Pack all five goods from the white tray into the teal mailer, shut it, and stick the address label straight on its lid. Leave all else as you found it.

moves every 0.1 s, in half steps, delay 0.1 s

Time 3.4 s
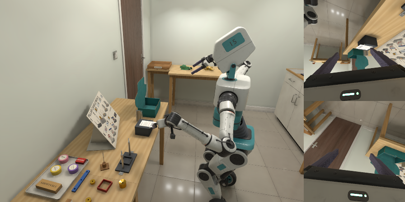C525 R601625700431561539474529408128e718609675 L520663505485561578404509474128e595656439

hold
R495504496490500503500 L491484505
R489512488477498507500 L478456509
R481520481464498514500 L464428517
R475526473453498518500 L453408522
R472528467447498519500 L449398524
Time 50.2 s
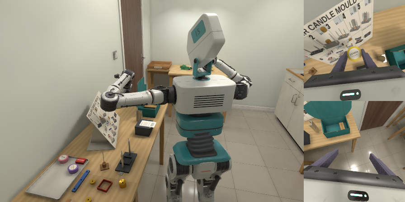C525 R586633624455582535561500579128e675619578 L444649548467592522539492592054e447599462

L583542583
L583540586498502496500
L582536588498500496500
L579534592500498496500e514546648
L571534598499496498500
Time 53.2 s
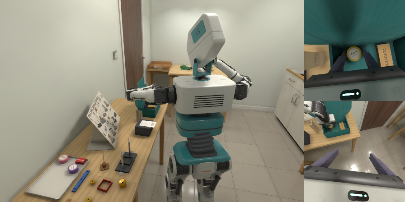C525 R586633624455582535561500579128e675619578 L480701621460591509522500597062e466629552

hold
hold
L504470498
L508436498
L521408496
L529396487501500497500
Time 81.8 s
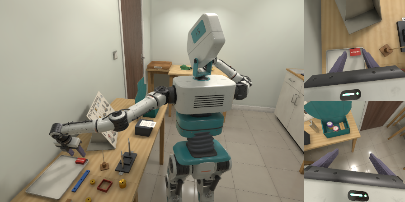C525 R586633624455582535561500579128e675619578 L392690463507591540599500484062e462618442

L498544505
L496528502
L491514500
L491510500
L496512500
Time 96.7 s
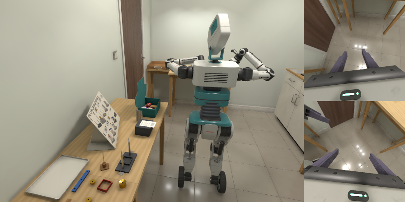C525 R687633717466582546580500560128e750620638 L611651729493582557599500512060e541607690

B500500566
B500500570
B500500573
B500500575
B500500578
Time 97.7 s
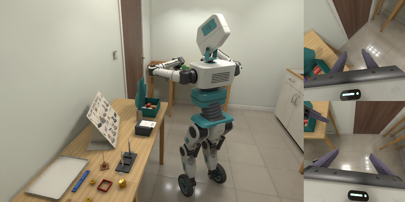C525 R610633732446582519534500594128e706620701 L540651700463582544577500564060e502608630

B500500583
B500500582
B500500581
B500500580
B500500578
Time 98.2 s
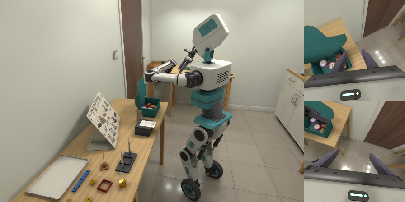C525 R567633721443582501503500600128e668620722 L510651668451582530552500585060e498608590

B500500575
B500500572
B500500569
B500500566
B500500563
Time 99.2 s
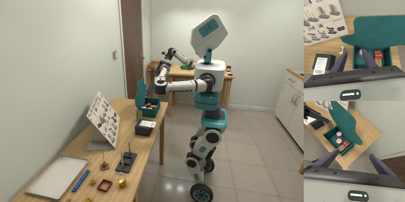C525 R513633678450582473454500589128e600620728 L489651604443582502503500600060e517608529

R501500502 B500500533
B500500528
B500500522
L498500501 B500500516
R501500502 L499500503500502500500 B500500511
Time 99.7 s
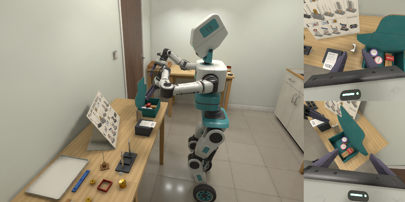C525 R504633663453582467443500582128e584620724 L489651587443582495491500600060e525608517

hold
hold
hold
hold
hold
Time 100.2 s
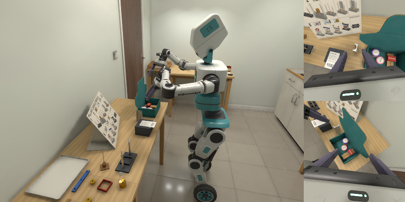C525 R502633661454582467441500581128e582620723 L489651585443582495490500599060e527608515

R486504516498488501483 L491500500501514497497
R473508534495474503460 L481502503501528497495
R460516550493462504460 L474504502502540495500
R453522558492452506460 L470504502502548495500
R451532557489450510460 L467504501502552495497
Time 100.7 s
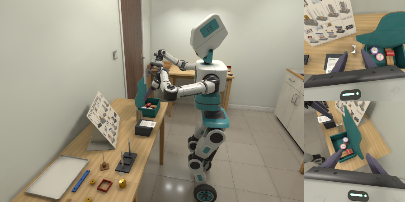C525 R496636670462580453424502566088e583621723 L485652586446584508514499599055e529608508

R453544549489450510460 L467504501503554496494
R461564529491454509460 L467504501505556497500
R470580507493460508460 L469506500505556497497
R483574493496472505471 L470506500504556500500
R492554488498484501500 L472506499505556502497
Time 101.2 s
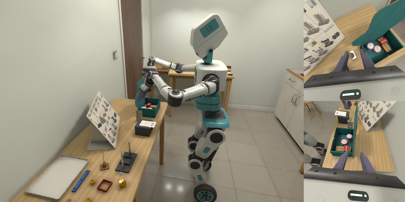C525 R485652678481571432404500527048e571625714 L476653586461585537562494579046e535612497

R496530493500492500500 L474506498506558503500
L473506496506558503496
R500500500501500502500 L476508497507556505500e490512519
L479508499510556506500e485510528
L481508503511556508500
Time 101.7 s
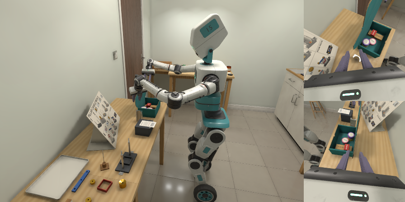C525 R485657677484571431402500522038e567626710 L468655585485580557593492535039e535616498

L482508509511554508500
R500502500 L489508522512550510500
L495506534514546509500
L500506536510536506500
L500504531507526505500
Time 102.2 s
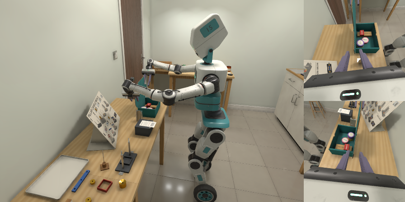C525 R485657677484571431402500522038e568626711 L466657591511572568599497486039e528618515

L500502518505514504500
hold
hold
hold
hold
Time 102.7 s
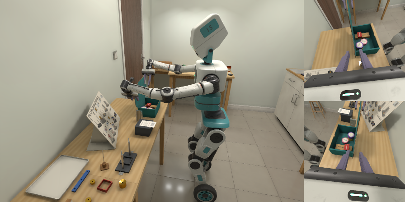C525 R485657677484571431402500522038e568626710 L466657594516571569597500478039e526617523

hold
R498512488 L504514512
R495526473 L507526526
R492534468 L508534532
R491534469 L508532532
R492530472 L508530528
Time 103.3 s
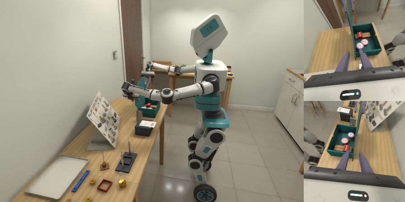C525 R484663671484571431402500522038e567629709 L467663600516571569597500478039e526620524

R495522478500500500461 L505522522500500500461
R498512488 L502512512
hold
hold
hold
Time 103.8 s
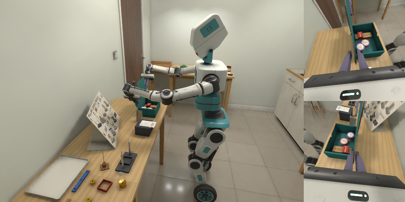C525 R483667667484571431402500522003e567632707 L468667604516571569597500478012e526623527

hold
R501500502500502500500 L500500500500498500500
R503500501500512500500 L502500499500488500500
R504500500500524500500 L504500500500476500500e514512441
R506500499500536500500e560520541 L508502498500464500500
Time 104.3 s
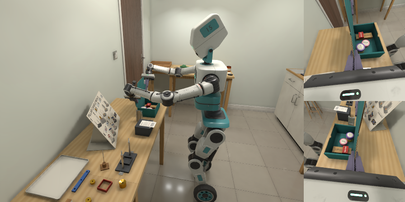C525 R483667667480571432404500528002e569633709 L468667604511571570599500484002e527624524

R507502496500546500500 L511502499500454500500
R509502495500550500500 L511502499499450498500
R511502494501550497500 L512502501499450498500
R508502494501550497500 L510502502499450498500
R508502494501550497500 L510502502499450498500
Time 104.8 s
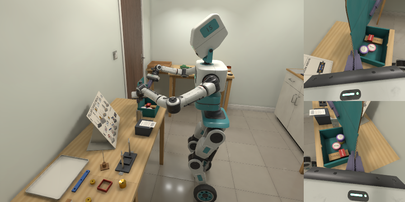C525 R485667666452570448426499567002e587638720 L471667604479570568596501529002e534626503

R507502492501550497500 L511502503498450496500
R507502492501550497500 L509502504498450496500
R506502490501550497500 L508504507498452496500
R503504489501548497500 L508504507499452498500
R502504490499548498500 L508504507499450498500e481510541
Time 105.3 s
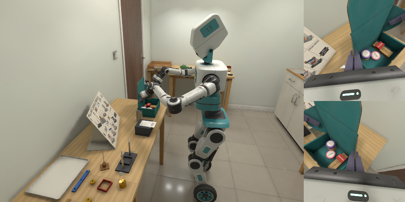C525 R487667663432570477467499594002e592639722 L474667605450570551571501570002e536626501

R502504490500548500500 L506504508500450500500
R503504489499548503500 L506506508502452504500
R503506489499548507500 L508506507504452507500
R508508489501544515500 L513510507507456514500
R512512489502536526500 L515512503510464524500
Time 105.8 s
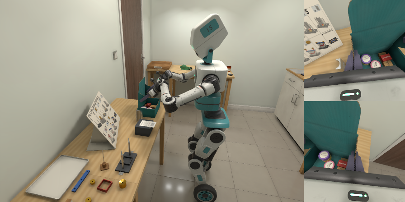C525 R488667660424565511514499599002e583649710 L476667607427565523530501595002e531631516

R519518493505520536500 L518518500511478535500e513542520
R522520495509508543500 L521520496510492542500e521542501
R521522496509502543500 L520522494509498543500e523544493
R519522497509500538500 L518522495509500538500e523542497
R514518497508500529500 L513518495507500530500e519532502
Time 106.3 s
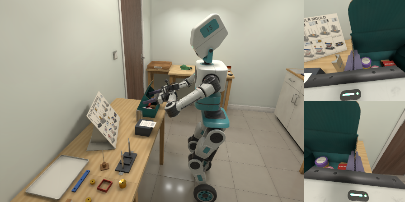C525 R494671658408529525527503596002e592661706 L482671607406530518518497598002e535644521

R510514497506500520500 L510514497504500521500
R504508498502500508500 L504508500503500510500
R502504499
hold
L500502500499500498500
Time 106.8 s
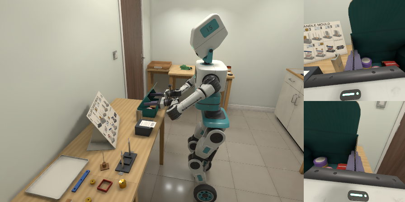C525 R495673658405515526526503596002e599664705 L484673606403515519518497598002e538649521

hold
L500504500499500498522
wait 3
L500500500
hold
L504498500
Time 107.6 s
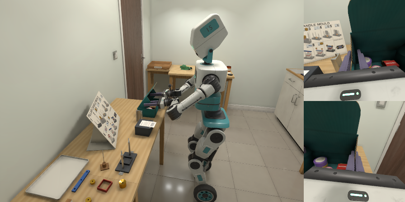C525 R495673658405515526526503596002e599664705 L484674606403516519518497598024e538649521

L529492494
L558482490e507508496
L586470492497504499500e504506500
L600458502492510497509e500502504
L584438531481524490500e482478514
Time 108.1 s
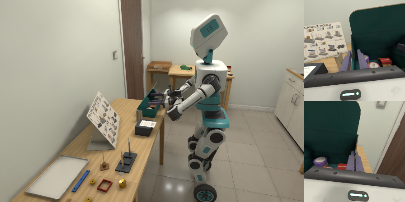C525 R495673658405515526526503596002e598664705 L496670605403517520520498598024e539650520

L562418563471540483518e465450523
L550410575467546483500e454430533
L546408571463546485509e454420542
L532408562461544486500e457408534
L513414552461546486509
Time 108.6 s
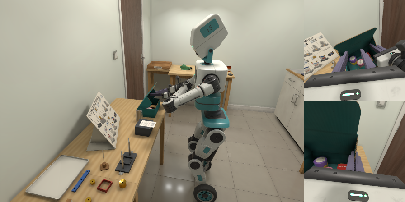C525 R495673658405515526526503596002e599664705 L514648620418537544553518583051e530636527

L484428544464548487500
L458444537466548486508
L438462532468550485500
L430476530472552485506
L428492526475552486500
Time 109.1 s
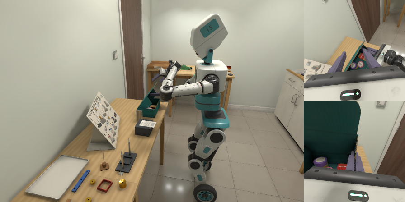C525 R495673658405515526526503596002e599664705 L508629632449564557585531542068e525613526

L431510522475552486500
L441532517476552488500
L457550509477550490500
L489558501483536493500
L520558494490520494500
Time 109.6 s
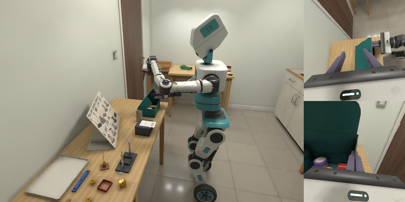C525 R496673658405515526526503596002e599664705 L491633637487582556597523488074e524608536

L537558488492508488500
L537558490493502481500
L529564492493500474500
L520568494492500471500
L512562496491500473500
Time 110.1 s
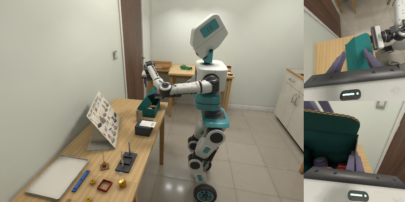C525 R496673658404514525526503596002e599664705 L498647636505586551597507478073e524615537

L507552496493500477500
L505534497495500487500
hold
hold
hold
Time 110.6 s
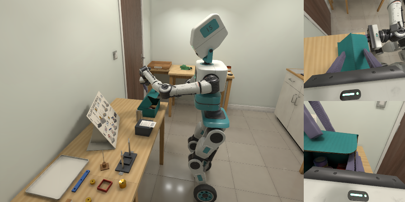C525 R496674658404515525526503596002e599664705 L500656635520586548597489478074e525619542

R498500501499500498522 L499510498
hold
hold
L499510498498500501500
L497508499
hold
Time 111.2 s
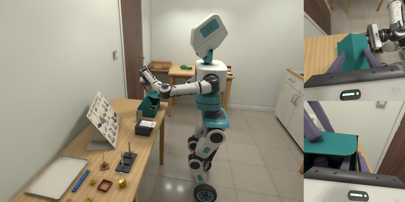C525 R496673658404515525526503596024e599664705 L500657635521586547597489478074e525619542

R516498496
R544492489e513500504
R574490486501500497500e528500510
R596492491499498494500e545498517
R581510521494496483500e550472544
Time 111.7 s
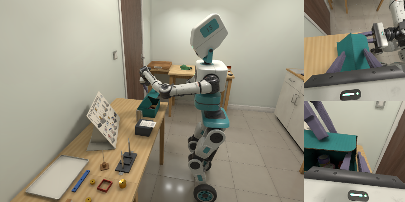C525 R505672656405516525526503596024e602664706 L500657635521586547597489477075e525619542

R536534569488492468500e545420583
R483538585483490459500e524394589
R441520564480488461500e490402564
R418504542477486465503
R407496525474486464500
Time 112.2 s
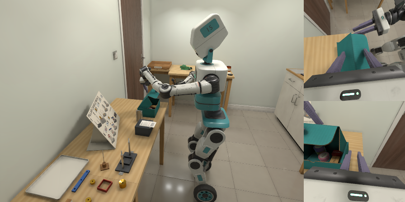C525 R510678670412545514519508598024e610644724 L500657635521586547597489477075e525619542

R404490511473486465500
R402490492470482464500
R403496474466480461500
R413504450463478458500
R431516428463474458500
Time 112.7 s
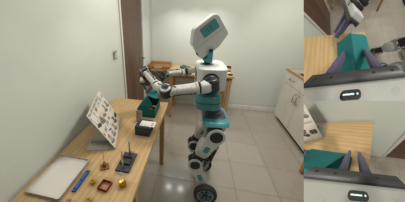C525 R483675671432572485511530595027e590635723 L500657635521586547597489477075e525619542

R450528411465474459500
R467536407468476460500
R481544415477482469500
R491554435487492484500
R502550456
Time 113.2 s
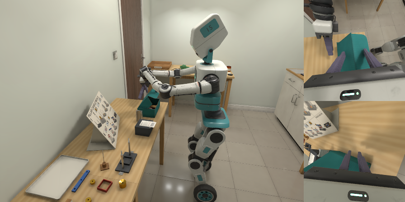C525 R469682649468580450506555583027e563635701 L500657635521586547597489477075e525619542

R518532477500500500500
R521512489
R512504498
R504502500
hold
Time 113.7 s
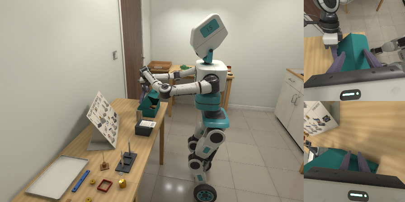C525 R472689642470580448506556582027e564640699 L500657635521586547597489477075e525619542

hold
L491524500499498507505
L487542500500498513500
L489538501503500519500
L494522501504500521494
L497516499504498521500
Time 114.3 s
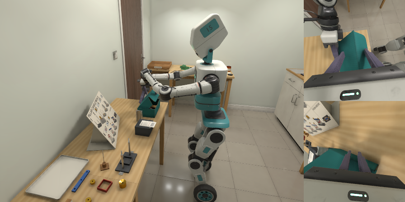C525 R472689642470580448506556582027e564640699 L499662636515586548597496477080e525622540

L497514499504498521488
L499514498504500521500
L499516498504500521487
L501518497504498521500
L503520496504498521500e504508473
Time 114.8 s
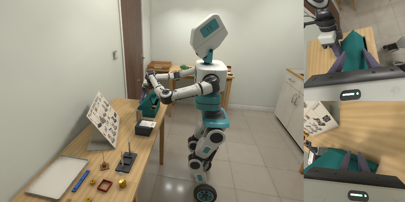C525 R472689642470580448506556582027e564640699 L499665636499585552596515477068e526625533

L505520497504500521500
L505520497504500521496
L505520497503498519500
L505518497503498519500
L507520496503500519500
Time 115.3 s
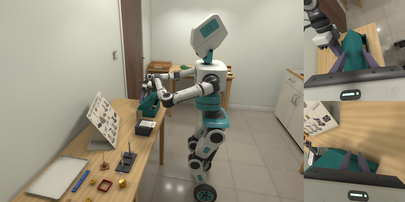C525 R472689642470580448506556582027e564640699 L501669635484582555592532479064e527628526

L509520495503500519496
L511522494503500519500
L513524495503500514517
L524528494501500502500
L534530491496500488526
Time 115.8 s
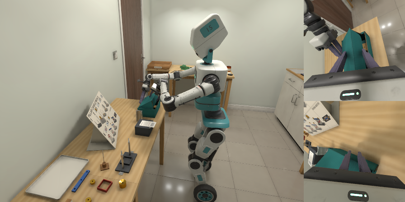C525 R473689642471580448506556582027e564640699 L504673634470576558585549481062e530633521

L534532491495500482500
L526530493494500480509
L524532494493500479500
L521532496493500479500
L514534497495500482500
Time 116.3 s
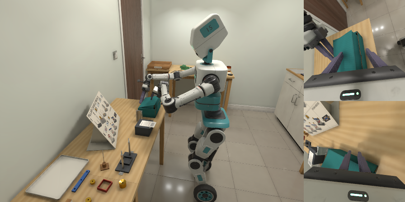C525 R472690642471580448506556582027e564640699 L511680633481581556591536479092e531636521

L510534497497500486500
L508524498
L504512498498500496500
hold
hold
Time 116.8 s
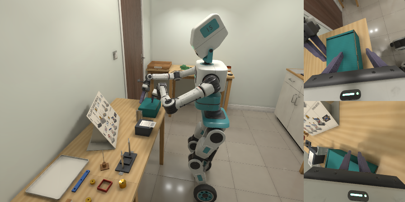C525 R473689642470580448506556583027e564640699 L513686632488583555594528479092e532637522

R494478519 L504482498
R493452535 L500450496
R505428536503496505500e507466530 L484416486500500500500
R518420522504488512504e515468537 L469408466499498503500
R522442477508474525500 L446418444499496507500
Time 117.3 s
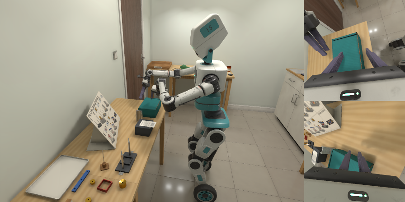C525 R473678648469580448502555583027e565635703 L511673630488584554594527479092e530632521

R523474432514464536506 L430434426499496512500e505454444
R526492408516460539500 L424442418499496512500
R529496404517460541500 L424442418499496512500
R534500404517460541500 L426442417500494513500
R536504400517462541504 L426440414500490513500
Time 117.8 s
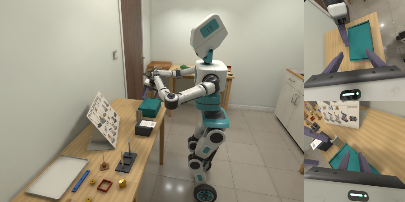C525 R480672628460575447457536583033e568636706 L491655609477582553591537483092e531621507

R537506398518464544500 L432440411498486514500
R538508399519466546503 L437438409498482514500
R542510399521468545500 L449438405497474513500
R544514398523472544500 L465438401495462507500
R547518399526474545500 L489452413493452499500
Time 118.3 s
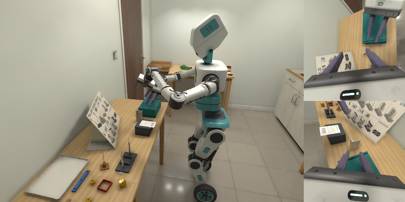C525 R491674600448566446425494565040e567643700 L475637583458579545588547499092e538614494

R549520403528478546505 L509466430495446494500e509466486
R549522403531480547500 L519480445499444489500e503470492
R548522401534482548500 L524492454504444487500
R546522402536486547500e484530400 L525498460509446486500
R543518401536490544500e484520391 L528500463511446487500
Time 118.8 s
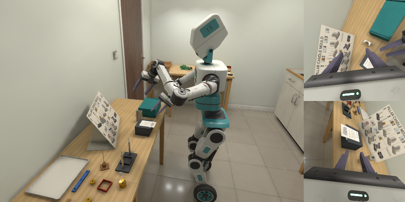C525 R505680572431554452428444540045e563654681 L478630566448583520581540544092e540607490

R534510404535492542500 L529500460515446490500
R524506411534494539500 L530502458519448493497
R512500431527496531500 L532504452521448493500
R502498452518498522500 L532506449523448497500
R499498476510500511500 L531506448524448499500
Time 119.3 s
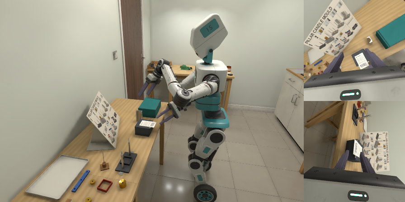C525 R512682548417540462452413514045e561656651 L487631553447585508550523584089e544606485

L532508445525448501500
L531508446523452501500
R498500501 L528510450520456503500
L522508459515464503500
L517506471510476502500
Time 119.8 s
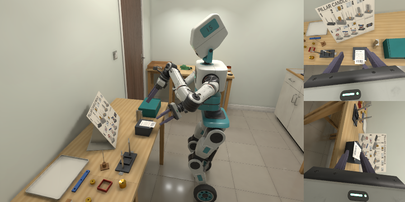C525 R512682546415539463455412512045e561656646 L495633539443582501506503600089e556608474

L508504485504488500500
hold
hold
hold
hold
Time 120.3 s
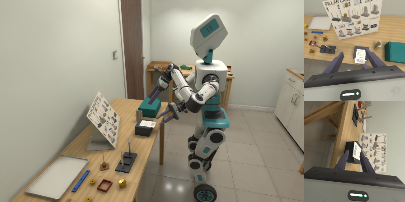C525 R512682547415539463455412512045e561656646 L496634536443582499498500600089e560608472

Re507510501
Re519522502
Re525528501
R485500492
R464502483
